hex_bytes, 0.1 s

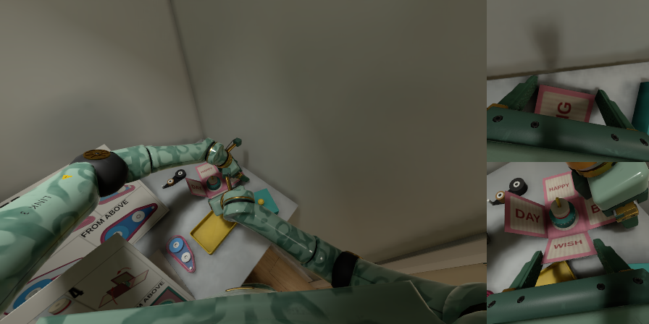R -75 540 289, -31 77 55, 86 -1 50, 83. L -14 577 433, 45 85 26, 49 1 -87, 97. Base. Camera 597, 0 77 64, 100 0 0

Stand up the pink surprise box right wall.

8008008008008008004AB8008008008008008001DE800800800
